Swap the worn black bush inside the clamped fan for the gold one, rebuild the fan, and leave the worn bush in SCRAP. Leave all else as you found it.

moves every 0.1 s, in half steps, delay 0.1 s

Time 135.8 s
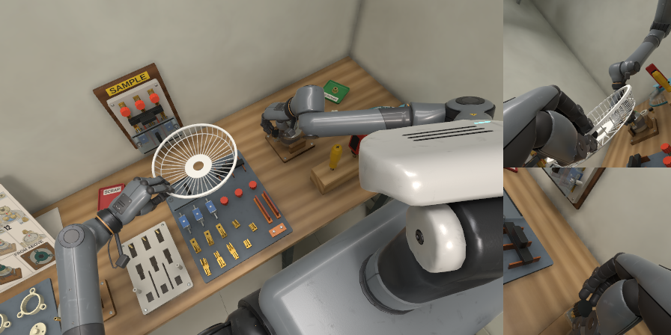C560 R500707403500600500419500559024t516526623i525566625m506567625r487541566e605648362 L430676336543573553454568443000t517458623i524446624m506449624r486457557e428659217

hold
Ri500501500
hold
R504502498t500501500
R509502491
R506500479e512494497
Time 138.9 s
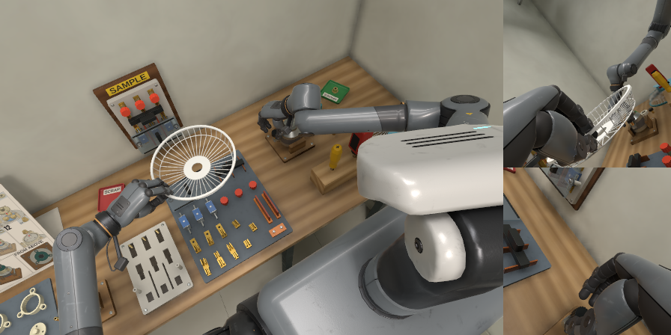C560 R499707406500600500419500559029t522521625i525566624m506567624r487541566e603647363 L429676334543573554454569443000t517458623i524446624m506449624r486457557e428658216

R492502475t498503499
R489498481t501500500
hold
Rt502499500 L498498498
Rt501500500
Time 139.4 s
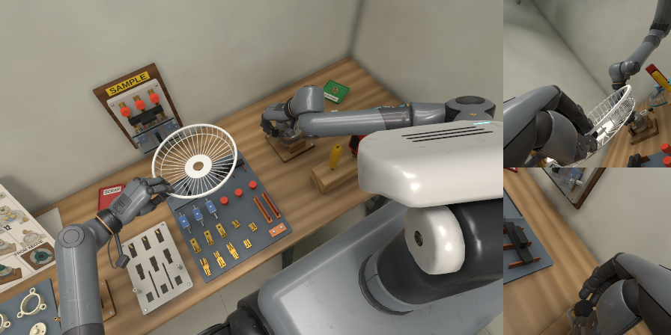C560 R500707403500600500419500559024t516527623i525567624m506567624r487541566e605648362 L430676335543573553454568443000t517458623i524446624m506449624r486457557e428659217

hold
L502500500
hold
hold
R500500498
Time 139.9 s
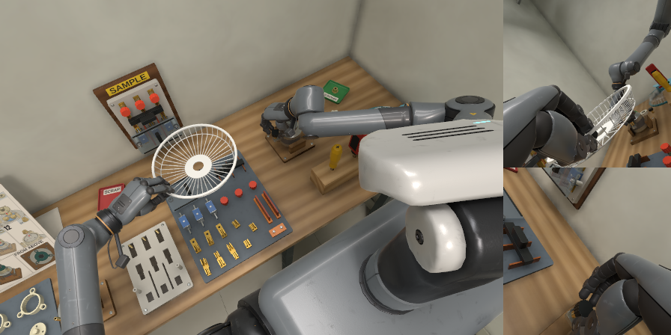C560 R500707403500600500419500559024t517526624i525567624m506567624r487541566e605648362 L430676336543573553454568443000t517458623i524446624m506449624r486457557e428659217

Rt500501500
Rt500502500
hold
hold
R506500494
R511500487
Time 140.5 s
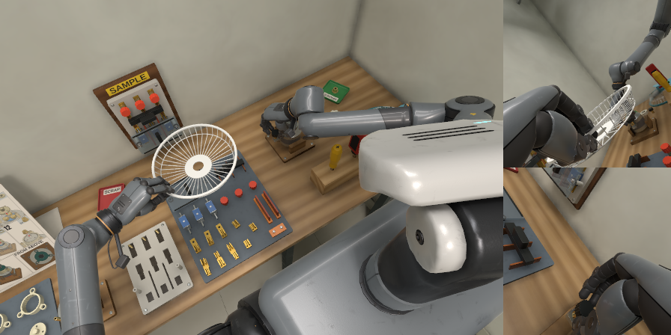C560 R500707403500600500419500559024t517527624i525567624m506567624r487541566e605648362 L430676336543573553454568443000t517458623i524446624m506449624r486457557e428659217

R504498474
R491500465t500499500
R476502476i500499500m500494499 L500498498
R468502498m500491498
R474498522
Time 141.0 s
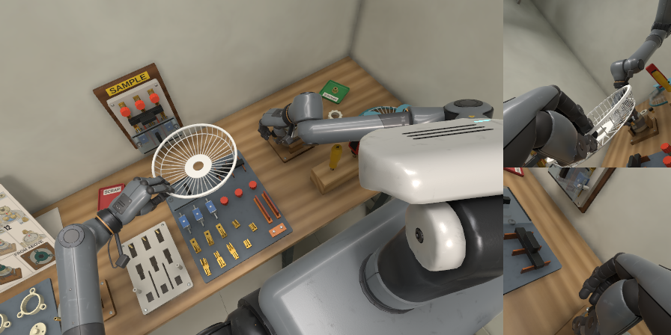C560 R497707398500600500419500559024t517527624i525567624m506568625r487541566e605649361 L430676336543573553454568443000t517458623i524446624m506449624r486457557e428659217

R487498537m500499500
R507500540m500501500
R521498535m500502500
R529500514t495504499
R530500496
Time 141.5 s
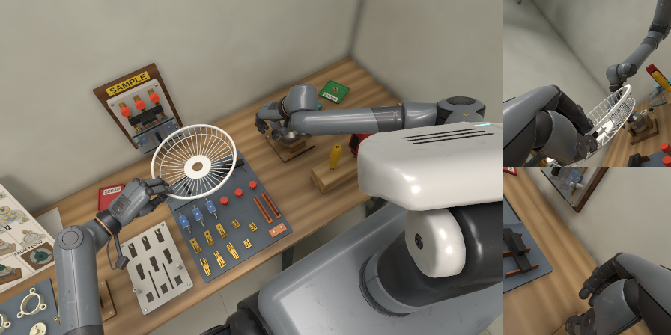C560 R496707404500600499419500559028t525522624i525567624m506566624r487541566e601649363 L429676335543573553454568443000t517458623i524446624m506449624r486457557e428659217

R522502496t491506499
R510502499t494506499 L502500504
R500500498t496504499
Rt498503499 L498500496
R498498498
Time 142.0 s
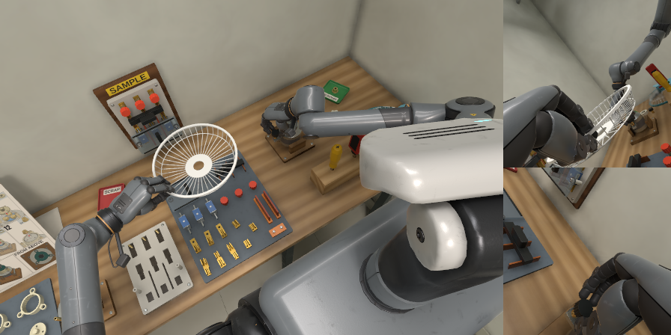C560 R500707403500600500420500559023t513528623i525567624m506567624r487541566e605648362 L430676336543573553454568443000t517458623i524446624m506449624r486457557e428659217

R498498500t501502500
Rt503500500i500496500m500496500 L500498500
R500500500t504500500
Ri500495500m500496500 L500500500
Rt502504500i500501500m500501500 L500500500
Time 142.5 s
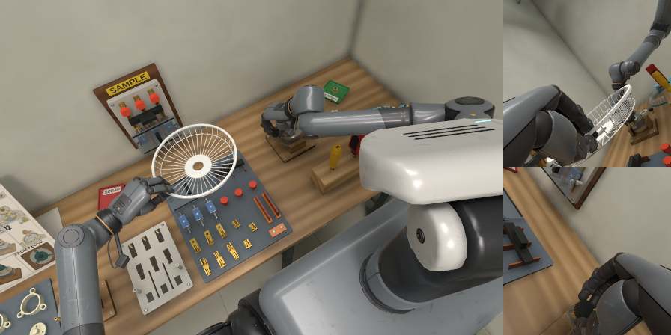C560 R500707403500600500419500559021t515526623i525564625m506564624r487541566e604648362 L430676336543573553454568443000t517458623i524446624m506449624r486457557e428659217

R500498500500496500500t502510498i500498499m500499499r500500499
R502492500500488500500t502515496i500496498m500496498r500500497
R500490500500468500500t502516496i500494498m500495498
R498494500500440500500i499493498m500494498r500500497
R500494500500424500500r500500497
